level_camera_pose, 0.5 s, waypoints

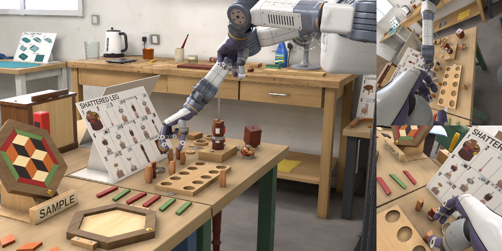R -49 492 1756, -2 97 -25, -100 0 5, 30, tips 15 25 125, 24 69 125, 6 69 125, -10 40 66, -21 39 60. L 141 218 1488, 0 100 0, 18 0 -98, 23, tips 16 -21 107, 17 -73 108, 6 -44 74, -10 -40 66, -21 -39 59. Base. Camera 587, 0 23 97, 100 0 0
R488623689498597475400500505030t500500500i500500500m500500500r500500500l500500500 L535555622500600500518500402023t500500500i500500500m500500500r500500500l500500500 B500500500

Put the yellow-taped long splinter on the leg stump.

R488628689498597474400500505030t500501500r500500501l501500500 Lt500500499m501500500
